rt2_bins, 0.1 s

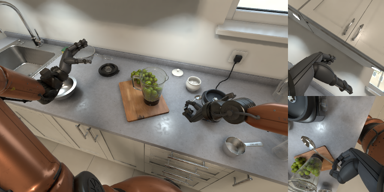R 453 -30 179, 61 77 -21, -30 -2 -95, 0, tips 14 32 90, 16 41 90, 5 38 53, -8 36 47. L 463 383 351, 57 -81 13, -74 -58 -34, 81, tips 13 10 103, 18 -89 104, 3 -89 105, -11 -90 102. Camera 55 23 659, 63 19 -76, 29 -96 0

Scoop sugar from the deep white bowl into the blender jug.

0 139 132 131 132 132 115 254 128 128 128 128 128 128 128 128 128 128 128 128 128 128 128 128 128 128 0 128 128 128 128 128 128 128 128 128 128 128 128
